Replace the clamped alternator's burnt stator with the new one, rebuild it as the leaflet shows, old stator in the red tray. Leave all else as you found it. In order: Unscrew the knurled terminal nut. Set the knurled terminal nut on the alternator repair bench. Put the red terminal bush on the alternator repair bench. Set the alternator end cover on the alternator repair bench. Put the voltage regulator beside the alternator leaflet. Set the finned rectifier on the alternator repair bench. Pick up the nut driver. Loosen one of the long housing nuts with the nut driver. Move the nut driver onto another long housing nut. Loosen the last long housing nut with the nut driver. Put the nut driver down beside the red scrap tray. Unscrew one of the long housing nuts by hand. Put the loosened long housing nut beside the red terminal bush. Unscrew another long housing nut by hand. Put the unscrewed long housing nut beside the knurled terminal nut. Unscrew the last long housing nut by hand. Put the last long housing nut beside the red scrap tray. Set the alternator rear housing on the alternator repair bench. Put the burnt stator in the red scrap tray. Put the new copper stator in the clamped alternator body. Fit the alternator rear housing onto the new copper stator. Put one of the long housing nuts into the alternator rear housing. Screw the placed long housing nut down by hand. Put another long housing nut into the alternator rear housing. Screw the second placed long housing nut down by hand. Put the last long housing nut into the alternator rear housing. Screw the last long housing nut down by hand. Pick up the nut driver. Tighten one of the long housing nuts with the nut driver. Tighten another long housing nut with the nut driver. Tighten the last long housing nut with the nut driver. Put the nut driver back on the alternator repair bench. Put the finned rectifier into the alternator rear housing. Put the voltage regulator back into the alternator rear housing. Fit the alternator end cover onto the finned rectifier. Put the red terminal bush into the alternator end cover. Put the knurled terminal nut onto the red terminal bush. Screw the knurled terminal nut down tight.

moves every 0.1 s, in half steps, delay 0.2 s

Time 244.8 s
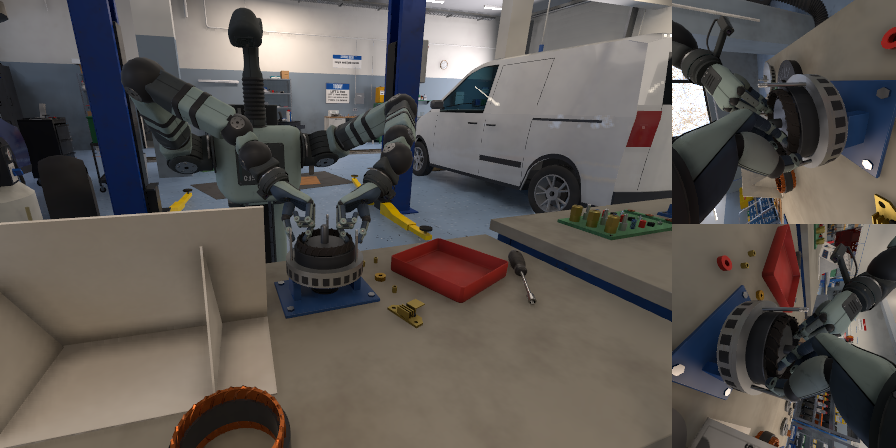C519 R479562413501582443600499501006t513526605i513552605m505537563r492534556e395485449 L507563414500582443600500501006t513474604i513448605m505463562r491466555e544500505

Rt500506500i501495500 Lt500496501i500502501
hold
Rt500505500i501494500 Lt500496500i500499500
Rt500500499i501493500 Lt500494500i500497500
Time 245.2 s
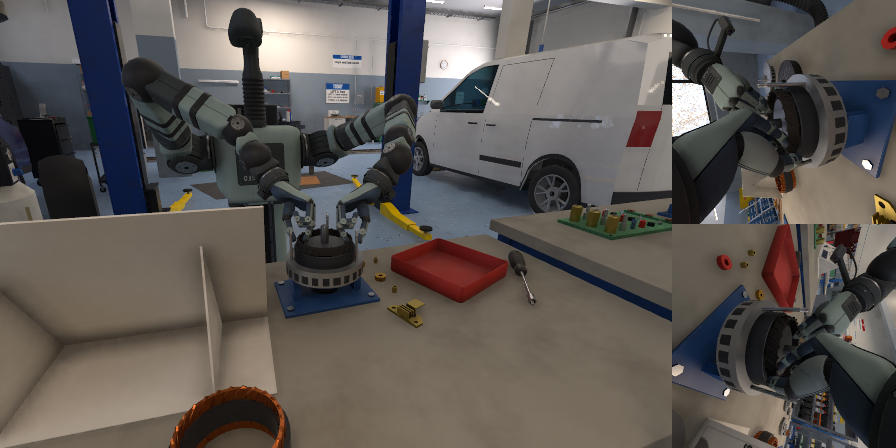C519 R479562414502581442600499501004t513527605i513552606m505537563r492534556e395485449 L507563414500582443600500501005t513474604i513449605m505463562r491466555e544500505

Rt500500499i501492499 Lt500494500
Rt500508498i501491497r500500499 Lt500495500
R494508499t502523491i504477489m500500498r500500498 Lt500496498i500502499
Rt505538479i508465476m500500497r500500497 Lt502481491i503518493m500500498r500500498
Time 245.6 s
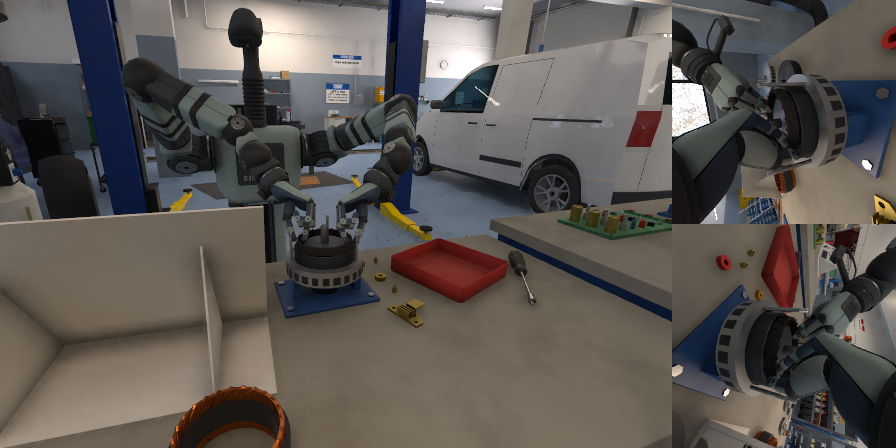C519 R479562414502581442600499501002t513528605i513549607m505537563r492534556e395485449 L507563414500582443600500501000t513467605i513449605m505463562r491466555e544500505

Rt509544467i511460464 Lt505466478i507532480m500500497
Rt509543468i510461465m500500497r500500498 Lt506463473i508536475r500500497
Rr500500498 Lt504469481i506530482m500500497
Rt509542469m500500497r500500498 Lt503477487i505523488r500500498
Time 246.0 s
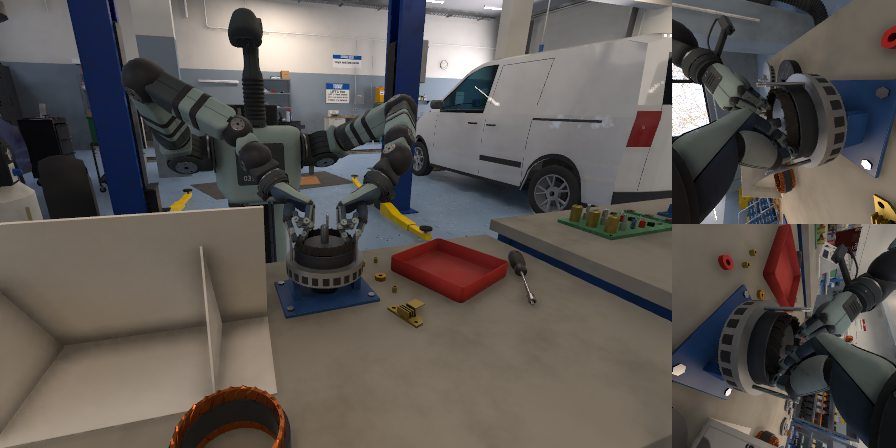C519 R479563413501582442600499501000t511532604i514544605m505537560r492534553e395485449 L507564414500582443600500501000t513464603i513451604m505463560r491466554e544500505

Rr500500498 Lt503475486i505525487m500500497r500500498
Lt504470482i506529483r500500498
R498500500m500500498r500500498 Lt504471483i506528484m500500497r500500498
R498492500 L496488503t502478489i504521490r500499498
R498480500 L496476503t503476487i505523488m500500498r500499498
R498466500500500500500m500500498r500501498e491492504 L496464503t502479489i504521490m500500498r500499498
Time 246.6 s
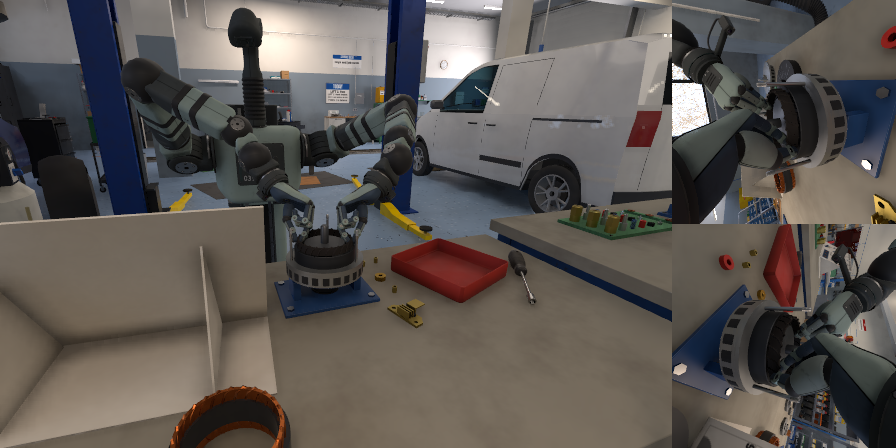C519 R479563413501582442600499501000t511533603i514545605m505537557r492534550e395485449 L507563414500582443600500501000t513464603i513451604m505463557r491466550e544500505

R496452503 L496450503t502474485i505525486m500500498r500499498e499490504
R495444507 L495442505t503470482i506529483m500499498
R497446505t509541469m500501499r500501499 L495444505t504467478i507532479r500499499
R499450504 L497446505t505464474i508535474
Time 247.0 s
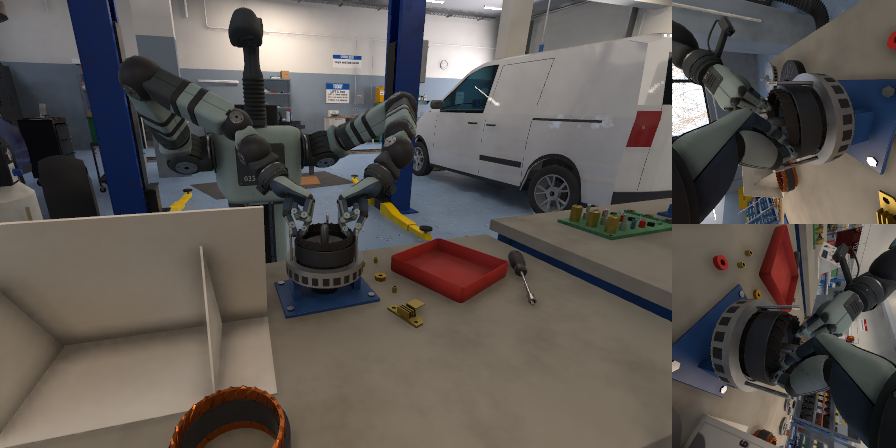C519 R479559413501582443600500501000t512533604i514545605m505537554r492535548e393483450 L507559413500582443600500501000t514464604i514451604m505463554r491465548e544498507

R498450502 L498450502t506461469i509538470
R496444503 L496442503
R496438503 L495436505
R495432505 L495430505t505462470
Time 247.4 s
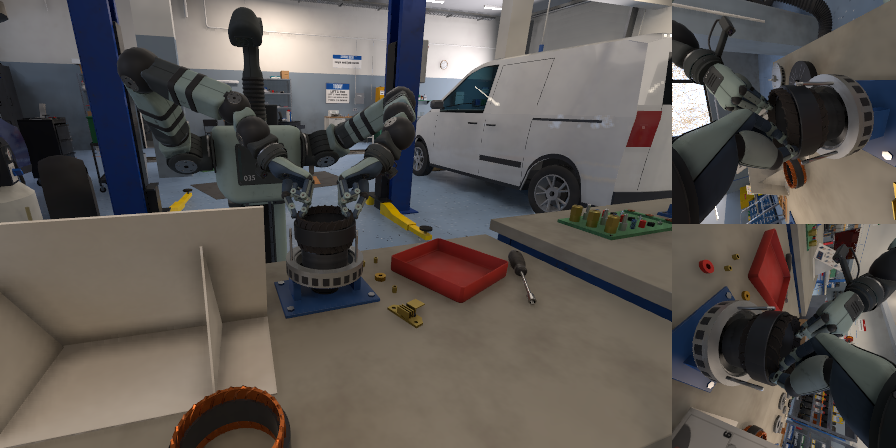C519 R479549413501582443600500502000t512533604i514545605m505538553r492535547e391479454 L507549413500582443600500501000t514463603i514452604m505462552r491464547e543495508

R497434507 L495432507
R497444505 L497444505
R497462505 L496460503
R496478503 L496476503
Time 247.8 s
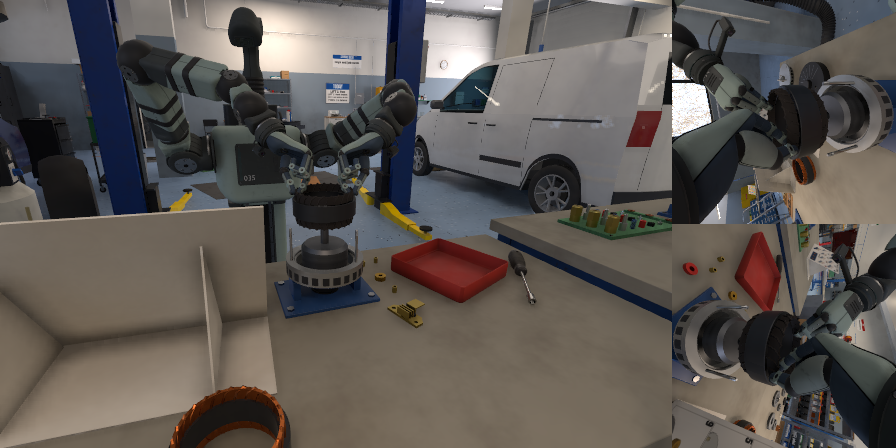C519 R479538413501582443600500501000t512533604i514545605m505538553r492536547e389475459 L507538413500582443600500501000t515463603i514451604m505462552r491464547e540490510

hold
hold
hold
hold
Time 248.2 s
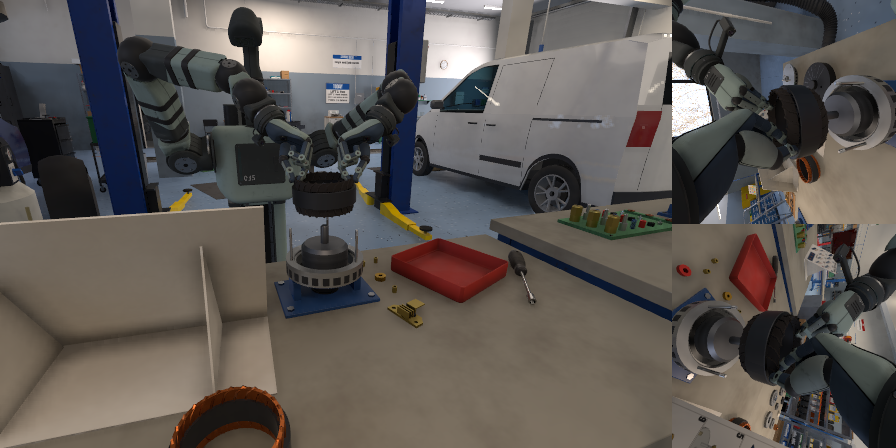C519 R479532413501582443600500501000t512533604i514545605m505538553r492536547e389473460 L507532413500582443600500501000t514463603i514451604m505462552r491464547e539488510

hold
hold
R495494505 Lt505463471i510539468
L497492507
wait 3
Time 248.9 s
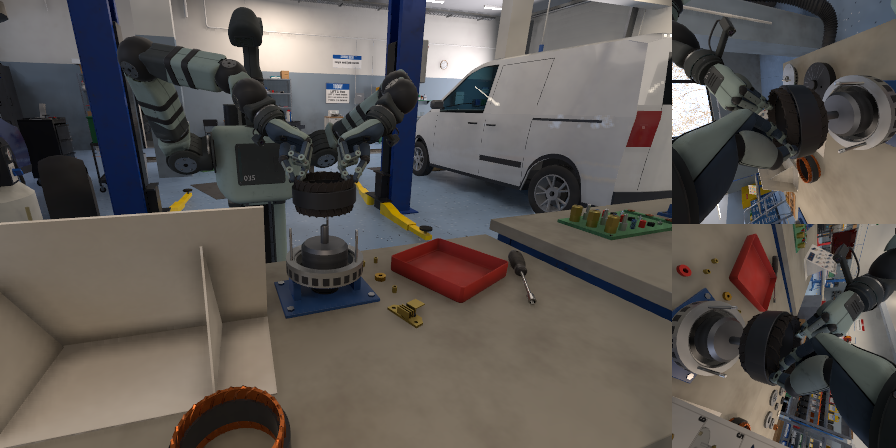C519 R479532413501582443600500501000t512533604i514545605m505538553r492536547e389473460 L507531414500582443600500501000t514463603i514451604m505462552r491464547e539488510

R496494503 L496494503 B500502500
Lt504464472 B500509500
B500519500
B500529500
B499539501
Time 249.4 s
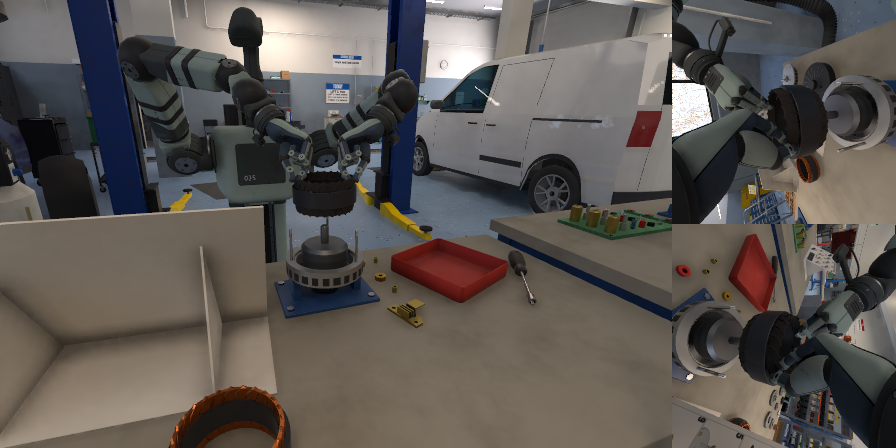C519 R479531413501582443600499501000t512533604i514545605m505538553r492536547e390473461 L508531414500582443600500501000t514462603i513451604m505462552r491464547e541488511

B499547501
B499554501
B499559501
B499563501
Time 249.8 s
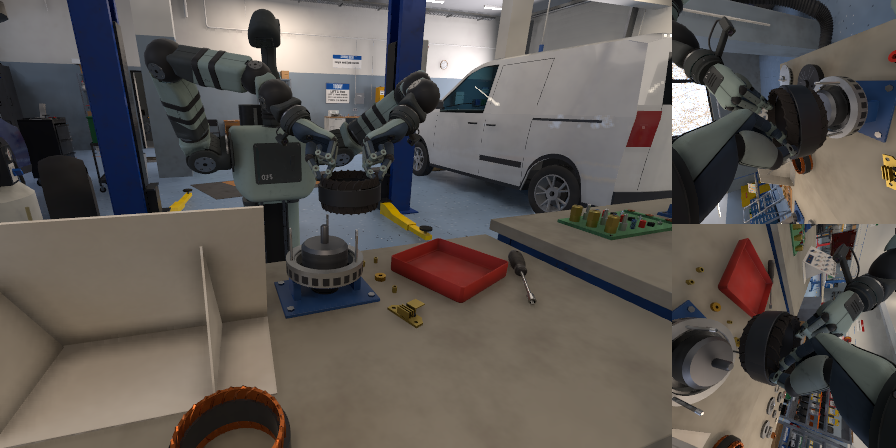C519 R494532419501582443600499502000t512533604i514545605m505538553r492536547e405473466 L523531419500582443600500501000t514462603i513451604m505462552r491464547e555488516

B499565500
B500566500
B499564501
B499562501
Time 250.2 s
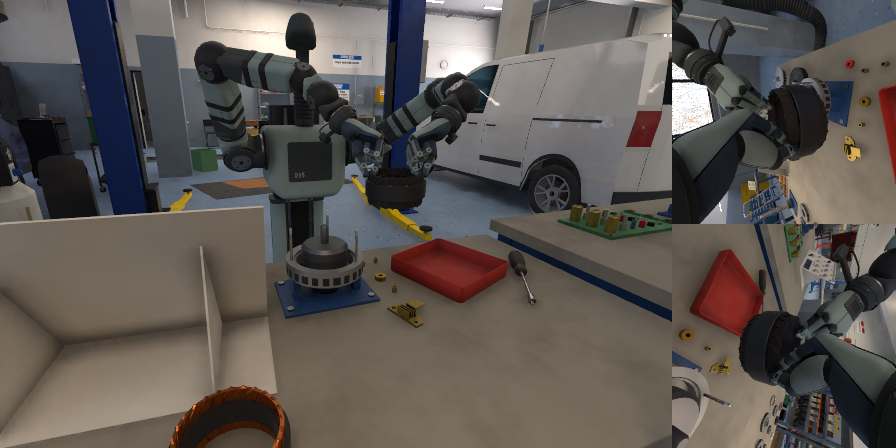C519 R519532427501582443600500502000t512533604i514545605m505538553r492536547e429473474 L548531428500582443600500501000t514462603i513451604m505462552r491464547e580488525

B499558501
B500552501
B500544501
B500536500
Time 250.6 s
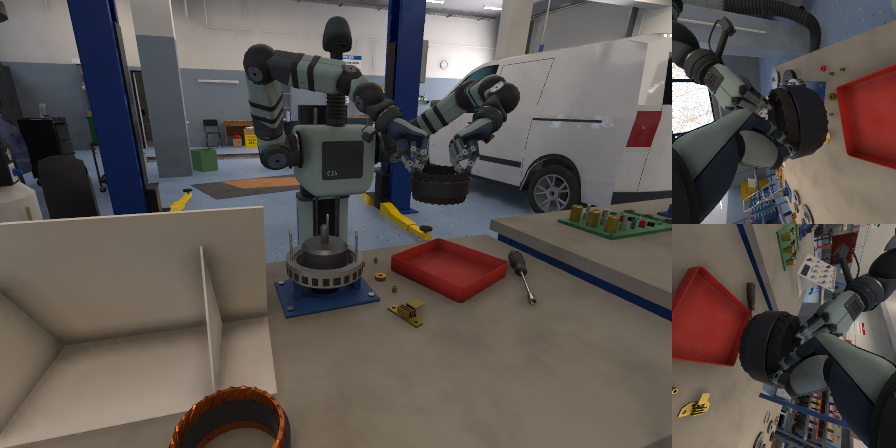C519 R545532436501582443600500502000t512533604i514545605m505538553r492536547e454473483 L573532437500582443600501501000t514462603i513451604m505462552r491464547e605488534

Lt504464473i510540467 B499527500
B499517500
B500507500
hold
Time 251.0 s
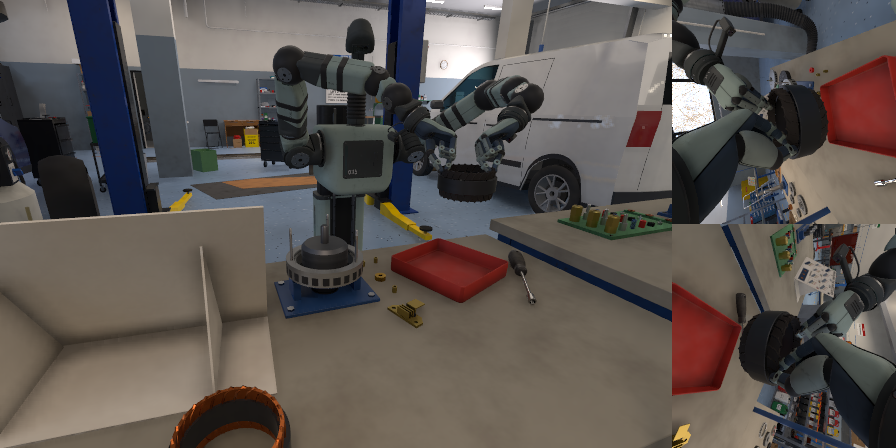C519 R560532442501582443600500502000t512533604i514545605m505538553r492536547e469473488 L589532442500582443600501501000t514463603i513451604m505462552r491464547e619488539

hold
hold
hold
hold
